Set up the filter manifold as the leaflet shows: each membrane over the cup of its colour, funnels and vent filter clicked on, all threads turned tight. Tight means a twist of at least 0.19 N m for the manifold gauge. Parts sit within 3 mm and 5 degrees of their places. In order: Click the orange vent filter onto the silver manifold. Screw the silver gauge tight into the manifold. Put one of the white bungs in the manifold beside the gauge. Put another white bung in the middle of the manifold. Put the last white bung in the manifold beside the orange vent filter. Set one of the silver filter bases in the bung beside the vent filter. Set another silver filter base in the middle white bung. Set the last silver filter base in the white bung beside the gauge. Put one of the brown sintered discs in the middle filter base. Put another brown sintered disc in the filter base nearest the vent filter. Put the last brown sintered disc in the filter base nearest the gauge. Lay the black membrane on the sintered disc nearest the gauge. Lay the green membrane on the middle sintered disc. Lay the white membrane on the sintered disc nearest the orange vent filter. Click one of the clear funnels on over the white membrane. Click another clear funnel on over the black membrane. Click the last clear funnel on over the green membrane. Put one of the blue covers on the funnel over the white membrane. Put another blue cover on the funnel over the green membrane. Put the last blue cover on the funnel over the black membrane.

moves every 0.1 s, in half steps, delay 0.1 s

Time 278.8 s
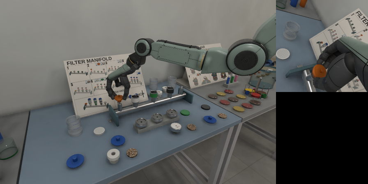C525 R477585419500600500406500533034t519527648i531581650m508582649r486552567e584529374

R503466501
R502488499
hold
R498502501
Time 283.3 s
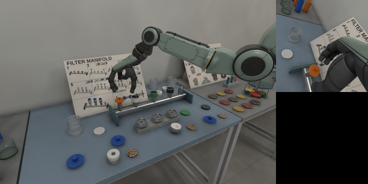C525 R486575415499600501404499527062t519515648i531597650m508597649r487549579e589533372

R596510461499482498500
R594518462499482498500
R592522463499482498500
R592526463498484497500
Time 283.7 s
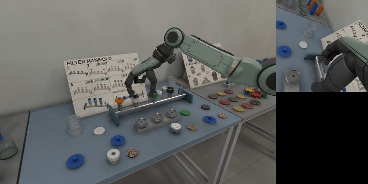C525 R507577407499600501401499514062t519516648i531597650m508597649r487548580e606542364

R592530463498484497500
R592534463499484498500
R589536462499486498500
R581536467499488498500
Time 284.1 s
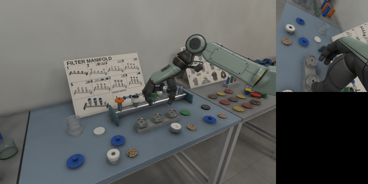C525 R527583399499600501400499502062t519516648i531597650m508597649r487548580e623546355

R570534472499488498500
R554530477499490498500
R537522484499494498500
R519512493
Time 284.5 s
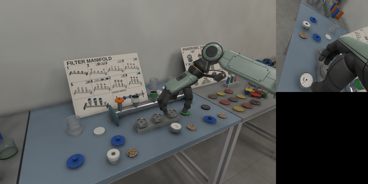C525 R541590393500600500400500494062t519516648i531597650m508597649r487548580e635548346

hold
hold
R500500500
R500504500
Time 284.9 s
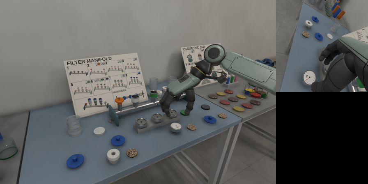C525 R542591392500600500400500494062t519516648i531597650m508597649r487548580e637548345

R500528500
R500554500
R500568500
R500568500
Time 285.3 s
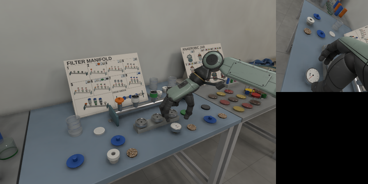C525 R542599392500600500400500494062t519516648i531597650m508597649r487548580e638548345

R500556500
R500538500
R500518500
hold
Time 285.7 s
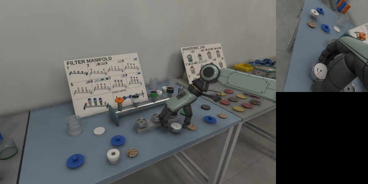C525 R542610392500600500400500494062t519516648i531597650m508597649r487548580e638548345

R502500499
hold
Rt501502500i500498500m500499500
Rt501505500i500495500m500496500
hold
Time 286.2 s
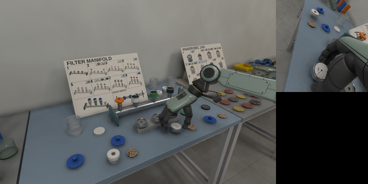C525 R542610392500600500400500494062t519516648i531597650m508597649r487548580e638548344

Rt500504500i500495500m500496500
Rt500504500i500495500m500496500
Ri500495500m500496500
Rt500503500i500495500m500496500
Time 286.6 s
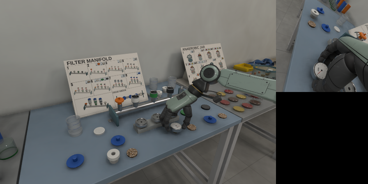C525 R542610392500600500400500494050t520521648i531590650m508592649r487548580e638548344

Rt500503500i500495500m500496500
Rt500499500i500501500m500496500
Ri500501500m500496501
Rt500499500m500496501
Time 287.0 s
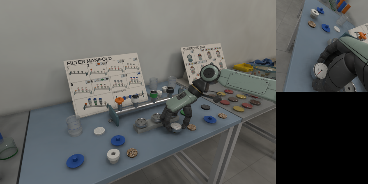C525 R542610392500600500400500494045t520522649i531587650m508587649r487548580e638548344

Rt500509499i499495499m500498499r500500499
Rt501519497i499490498m500495497r500500496
Rt501525495i499488498m499492497
R500496500m499491497r500500496
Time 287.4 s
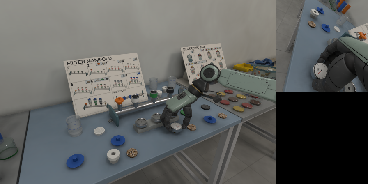C525 R542610392500600500400500494043t520523648i531586650m508586649r487549578e638548344

R499482503500502500500i499487497m500489497r500500497
R502464511500508500500m500489497r500500497
R509450530500516500500t502522495r500501497
R516444549500522500500
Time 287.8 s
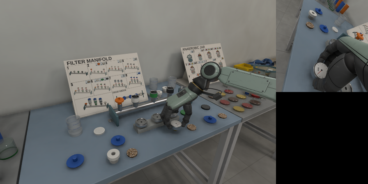C525 R542607393500600500400500495041t519524648i531586650m508585649r487549574e638548344

R520442567500528500500i498488498r500501497
R524444582500532500500
R525450588500534500500r500501497
R527456591501536497500
